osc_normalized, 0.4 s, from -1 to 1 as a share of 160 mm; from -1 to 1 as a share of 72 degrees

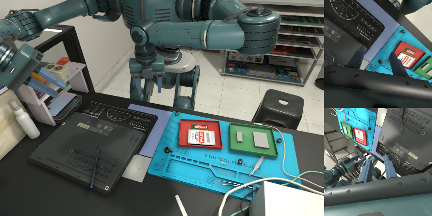R 506 -108 298, -34 52 -79, 42 -66 -62, 28. L 293 68 183, -2 0 -100, -42 91 1, 59. Base. Camera 824 327 625, -69 -28 -67, -35 94 -3

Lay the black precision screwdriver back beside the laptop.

done
